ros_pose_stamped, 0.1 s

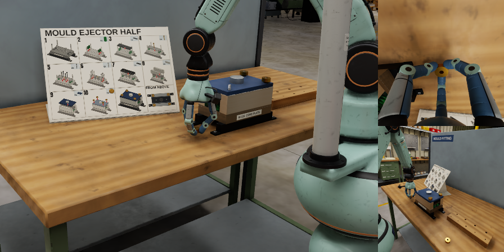R 351 211 933, -1 0 -100, 58 82 0, 19, tips 0 -16 144, 16 4 144, -16 11 145. Base. Camera -540 973 1380, 72 -60 -35, -63 -78 4
pose: {position: {x: 0.3507, y: 0.2113, z: 0.9326}, orientation: {x: -0.303, y: -0.953, z: -0.001, w: 0.004}}
gripper: {position: 0.0188}
thumb: {thumb_x: 0.0000, thumb_y: -0.0159, thumb_z: 0.1443}
index: {index_x: 0.0164, index_y: 0.0045, index_z: 0.1442}
middle: {middle_x: -0.0160, middle_y: 0.0110, middle_z: 0.1451}
base: {forward: 0.0000, left: 0.0000, turn_left: 0.000}

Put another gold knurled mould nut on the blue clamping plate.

pose: {position: {x: 0.3523, y: 0.2088, z: 0.9814}, orientation: {x: -0.155, y: -0.988, z: -0.001, w: 0.003}}
gripper: {position: 0.0042}
thumb: {thumb_x: 0.0000, thumb_y: 0.0007, thumb_z: 0.1350}
index: {index_x: -0.0092, index_y: -0.0027, index_z: 0.1292}
middle: {middle_x: 0.0094, middle_y: -0.0068, middle_z: 0.1271}
